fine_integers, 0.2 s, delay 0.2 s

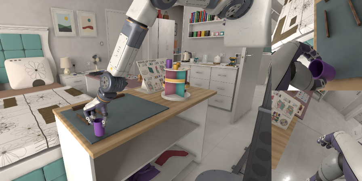R 370 -390 542, 0 0 -100, 100 0 0, 96, tips 15 -12 123, 21 106 124, 4 106 125, -13 107 122, -28 104 102. L 274 715 79, 0 0 -100, -86 -50 0, 38, tips 15 -20 124, 25 -73 126, 6 -72 125, -10 -41 59, -21 -40 53. Base. Camera -324 876 403, 82 -49 -29, -51 -86 -3
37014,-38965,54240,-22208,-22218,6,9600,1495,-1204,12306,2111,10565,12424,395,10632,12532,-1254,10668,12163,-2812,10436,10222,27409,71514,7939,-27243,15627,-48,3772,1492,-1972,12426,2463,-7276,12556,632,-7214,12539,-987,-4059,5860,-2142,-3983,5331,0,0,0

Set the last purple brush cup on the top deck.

37003,-38984,54238,-22205,-22221,3,9600,1492,-1201,12307,2112,10562,12425,393,10631,12533,-1256,10666,12164,-2813,10435,10223,27497,71487,8678,-27233,15639,-54,2324,1610,-3756,12037,2313,-6222,12355,617,-6337,12302,-989,-4211,5572,-2159,-4136,5065,1,4,3
